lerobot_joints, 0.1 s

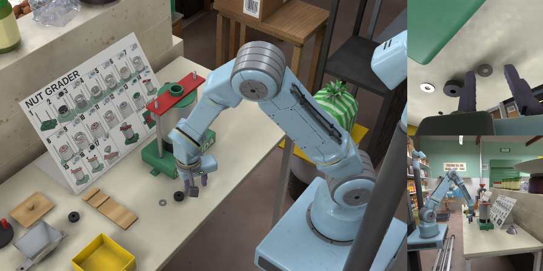R joints -41 33 -19 124 17 30 23, 433 178 18, 0 0 -100, -49 -87 0, 38. Torso joints 503. Base. Camera -159 844 1091, 45 -55 -70, -78 -63 0
{"j1.pos": -40.7, "j2.pos": 33.1, "j3.pos": -19.3, "j4.pos": 124.3, "j5.pos": 16.9, "j6.pos": 30.3, "j7.pos": 23.5, "grip.pos": 53, "t1.pos": 503.2, "forward.pos": 0.0, "left.pos": 0.0, "turn_left.pos": 0.0}

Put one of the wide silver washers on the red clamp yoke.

{"j1.pos": -40.1, "j2.pos": 33.8, "j3.pos": -18.6, "j4.pos": 124.3, "j5.pos": 17.7, "j6.pos": 29.4, "j7.pos": 23.2, "grip.pos": 53, "t1.pos": 503.3, "forward.pos": 0.0, "left.pos": -0.2, "turn_left.pos": 0.0}
